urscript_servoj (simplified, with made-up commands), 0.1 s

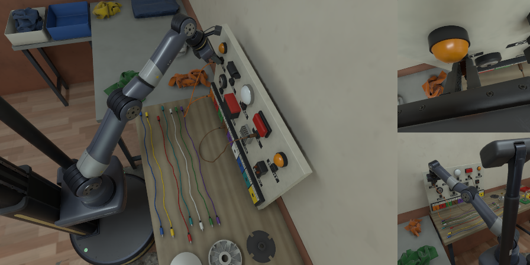R joints -29 53 1 -17 90 23, 690 280 309, 64 2 -77, 2 -100 -1, 12. Torso joints 356. Base. Camera 394 -396 925, 17 49 -86, 96 -27 4
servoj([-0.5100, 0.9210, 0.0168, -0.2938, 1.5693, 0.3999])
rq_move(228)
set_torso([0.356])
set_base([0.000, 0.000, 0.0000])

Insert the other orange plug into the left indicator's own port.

servoj([-0.5210, 0.8114, 0.2281, -0.3106, 1.4594, 0.4414])
rq_move(255)
set_base([0.000, 0.000, -0.0004])
